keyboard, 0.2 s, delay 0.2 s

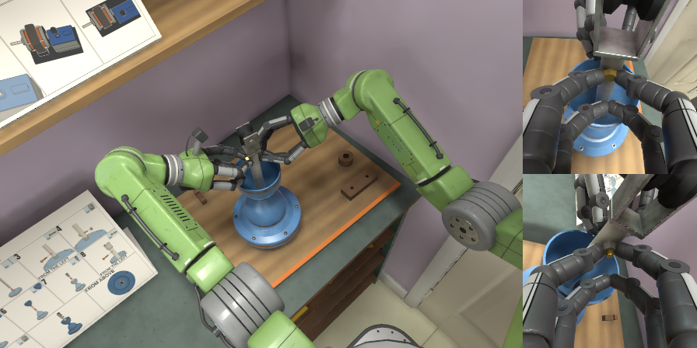R -74 627 495, -89 41 -20, -42 -58 70, 7, tips 18 -11 146, 18 12 146, -18 5 145, -18 -5 145. L -120 629 457, 74 56 38, 52 -11 -85, 6, tips 18 11 146, 18 -11 146, -18 -6 145, -18 3 145. Base. Camera 1786, -10 82 57, 99 12 0

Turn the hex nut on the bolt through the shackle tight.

R> f1 s2 k5 l3 x7 L> x6
